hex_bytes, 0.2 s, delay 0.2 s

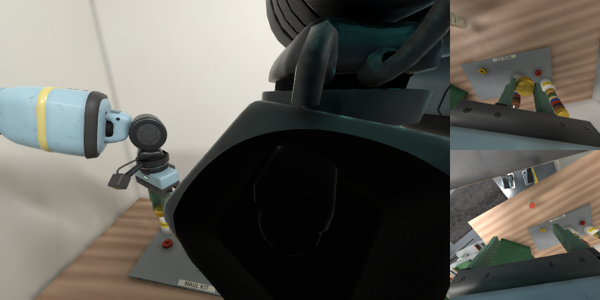R 56 149 88, 0 100 0, -93 0 36, 110. L -166 281 319, -1 100 1, -83 -1 55, 35. Base. Camera 522, 0 34 94, 100 0 0

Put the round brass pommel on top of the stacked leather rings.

8008008008008008000007B38038157FE8027ABCA9801805801
